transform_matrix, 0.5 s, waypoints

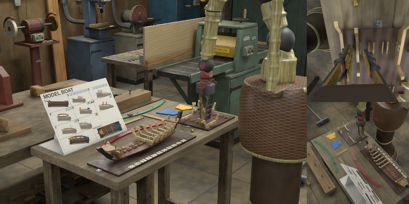R 421 22 53, 0 0 -100, 100 1 0, 26. Camera -837 1945 828, 62 -73 -29, -77 -64 0
matrix: -0.014 1.000 0.000 0.421 1.000 0.014 0.001 0.022 0.001 0.000 -1.000 0.053; gripper: 0.026

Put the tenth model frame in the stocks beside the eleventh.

matrix: -0.006 1.000 0.001 0.421 1.000 0.006 -0.001 0.023 -0.001 0.001 -1.000 0.030
